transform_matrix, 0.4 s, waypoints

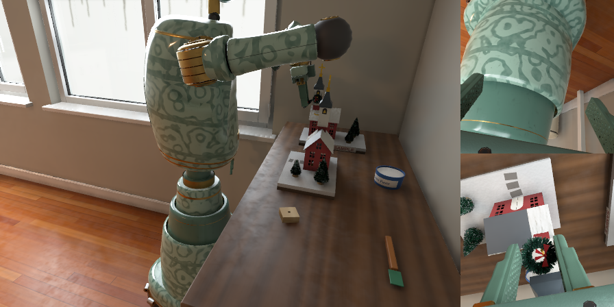R 375 -6 1073, 25 -6 -97, 25 97 0, 35. L 45 292 626, -1 -58 -82, 100 0 -1, 110. Base. Camera 203 -1008 1323, -7 91 -41, 100 9 1
right matrix: -0.937 0.247 0.247 0.375 0.239 0.969 -0.065 -0.006 -0.256 -0.002 -0.967 1.073; gripper: 0.035
left matrix: -0.001 1.000 -0.009 0.045 0.818 -0.004 -0.576 0.292 -0.576 -0.008 -0.818 0.626; gripper: 0.110
base: 0.000 0.000 0.000

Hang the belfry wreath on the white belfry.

right matrix: -0.936 0.253 0.245 0.393 0.244 0.968 -0.065 -0.009 -0.253 -0.001 -0.967 1.044; gripper: 0.033
left matrix: -0.010 1.000 -0.001 0.045 0.817 0.008 -0.576 0.292 -0.576 -0.006 -0.817 0.626
base: 0.001 0.000 0.000
